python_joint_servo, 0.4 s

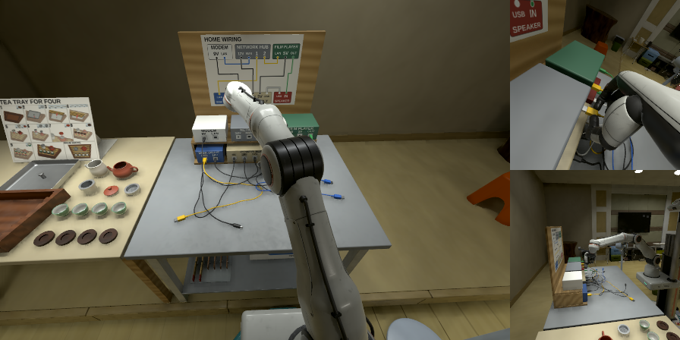R joints -16 42 57 -72 100 86, 790 50 131, 22 -3 -97, 0 -100 3, 2, tips 24 49 154, 26 82 156, 9 63 92, -14 60 82, -31 58 74. Torso joints 378. Base. Head -2 42. Camera 26 154 651, 74 -3 -67, -3 -100 0
arm.servo_j([-0.285, 0.736, 0.995, -1.257, 1.752, 1.496])
arm.gripper.move(0.002)
arm.move_thumb(0.024, 0.049, 0.154)
arm.move_index(0.026, 0.082, 0.156)
arm.move_middle(0.009, 0.063, 0.092)
arm.move_ring(-0.014, 0.060, 0.082)
arm.move_little(-0.031, 0.058, 0.074)
torso.move(0.378)
base.move(0.000, 0.000, 0.000)
head.move(-0.034, 0.732)

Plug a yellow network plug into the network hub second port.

arm.servo_j([-0.285, 0.745, 0.980, -1.260, 1.759, 1.490])
arm.gripper.move(0.000)
arm.move_thumb(0.025, 0.053, 0.152)
arm.move_index(0.027, 0.077, 0.154)
arm.move_middle(0.009, 0.063, 0.090)
arm.move_ring(-0.014, 0.061, 0.080)
arm.move_little(-0.031, 0.060, 0.072)
